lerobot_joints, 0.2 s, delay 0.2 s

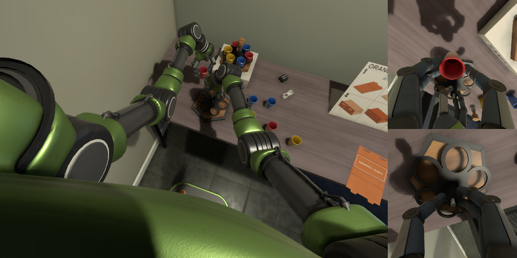R joints -28 35 51 28 -62 126, 616 109 900, -2 -7 -100, -27 -96 7, 17, tips 0 -19 145, 12 16 146, -12 14 146. L joints 3 37 57 34 -75 117, 721 198 961, -2 2 -100, 56 -83 -2, 37, tips 0 28 146, 12 -26 146, -12 -26 147. Torso joints 735. Base. Camera 91 21 1716, 37 13 -92, 34 -94 0
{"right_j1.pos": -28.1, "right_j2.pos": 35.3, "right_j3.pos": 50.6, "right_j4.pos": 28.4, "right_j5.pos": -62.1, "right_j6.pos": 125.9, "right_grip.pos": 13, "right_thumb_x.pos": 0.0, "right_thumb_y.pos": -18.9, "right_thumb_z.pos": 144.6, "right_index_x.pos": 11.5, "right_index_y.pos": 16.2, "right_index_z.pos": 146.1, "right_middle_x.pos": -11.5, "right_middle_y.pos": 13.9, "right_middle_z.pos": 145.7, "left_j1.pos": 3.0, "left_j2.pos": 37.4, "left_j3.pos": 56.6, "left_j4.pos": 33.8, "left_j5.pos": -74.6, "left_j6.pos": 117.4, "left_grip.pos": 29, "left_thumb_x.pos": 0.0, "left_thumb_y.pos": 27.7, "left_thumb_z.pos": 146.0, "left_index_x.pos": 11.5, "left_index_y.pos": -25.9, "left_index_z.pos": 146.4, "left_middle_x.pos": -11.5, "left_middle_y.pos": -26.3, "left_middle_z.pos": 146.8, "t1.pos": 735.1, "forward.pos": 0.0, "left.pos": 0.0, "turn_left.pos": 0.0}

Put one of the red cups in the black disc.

{"right_j1.pos": -28.0, "right_j2.pos": 34.4, "right_j3.pos": 55.9, "right_j4.pos": 27.2, "right_j5.pos": -65.9, "right_j6.pos": 128.6, "right_grip.pos": 21, "right_thumb_x.pos": 0.0, "right_thumb_y.pos": -24.3, "right_thumb_z.pos": 144.7, "right_index_x.pos": 11.5, "right_index_y.pos": 21.5, "right_index_z.pos": 146.3, "right_middle_x.pos": -11.5, "right_middle_y.pos": 20.0, "right_middle_z.pos": 145.9, "left_j1.pos": 2.9, "left_j2.pos": 37.1, "left_j3.pos": 57.0, "left_j4.pos": 33.7, "left_j5.pos": -74.7, "left_j6.pos": 117.6, "left_grip.pos": 17, "left_thumb_x.pos": 0.0, "left_thumb_y.pos": 17.7, "left_thumb_z.pos": 143.0, "left_index_x.pos": 11.5, "left_index_y.pos": -17.5, "left_index_z.pos": 144.4, "left_middle_x.pos": -11.5, "left_middle_y.pos": -17.7, "left_middle_z.pos": 144.8, "t1.pos": 735.2, "forward.pos": 0.0, "left.pos": 0.0, "turn_left.pos": 0.0}
